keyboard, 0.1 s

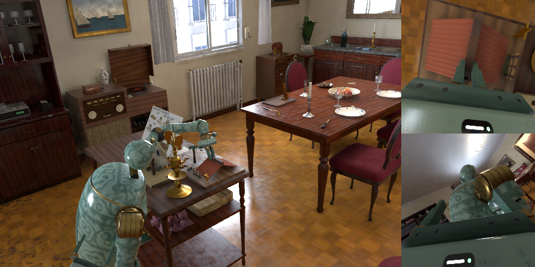R -454 863 1045, 33 -51 79, 86 51 -3, 110. L 9 960 1931, 26 90 -35, -81 0 -58, 16. Base. Camera 1814, -3 38 92, 100 7 0

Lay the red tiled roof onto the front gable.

L> r1 x16
